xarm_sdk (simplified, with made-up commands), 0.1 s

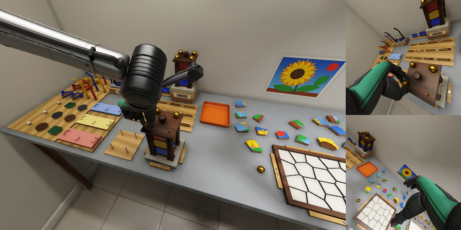R 407 -364 418, 1 0 -100, 100 -1 1, 96, tips 15 -12 123, 21 106 124, 4 106 125, -13 107 122, -28 104 102. L 418 132 178, -1 0 -100, -78 -62 0, 13, tips 16 -32 124, 23 -60 125, 7 -60 124, -10 -40 61, -21 -39 55. Base. Head 9 33. Camera 161 13 461, 72 13 -68, 15 -99 -3
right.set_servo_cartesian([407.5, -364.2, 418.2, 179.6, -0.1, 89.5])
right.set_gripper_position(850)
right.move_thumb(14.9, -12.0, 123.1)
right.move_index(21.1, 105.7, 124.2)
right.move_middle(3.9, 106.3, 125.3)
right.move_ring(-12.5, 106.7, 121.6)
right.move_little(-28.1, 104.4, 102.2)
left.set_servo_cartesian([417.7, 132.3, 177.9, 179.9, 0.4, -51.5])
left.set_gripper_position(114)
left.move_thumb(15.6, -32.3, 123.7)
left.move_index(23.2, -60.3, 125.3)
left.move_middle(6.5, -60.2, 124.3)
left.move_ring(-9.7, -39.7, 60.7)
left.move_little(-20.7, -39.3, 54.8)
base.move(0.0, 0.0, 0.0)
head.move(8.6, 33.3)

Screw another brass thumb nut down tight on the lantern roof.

right.set_servo_cartesian([408.2, -363.8, 417.9, 179.6, 0.0, 89.5])
left.set_servo_cartesian([417.9, 132.1, 178.6, 179.7, 0.0, -81.0])
left.set_gripper_position(0)
left.move_thumb(16.6, -57.3, 113.7)
left.move_index(21.2, -46.3, 120.3)
left.move_middle(5.3, -49.0, 119.2)
left.move_ring(-9.8, -39.8, 58.6)
left.move_little(-20.7, -39.3, 52.8)
base.move(0.1, -0.1, 0.0)
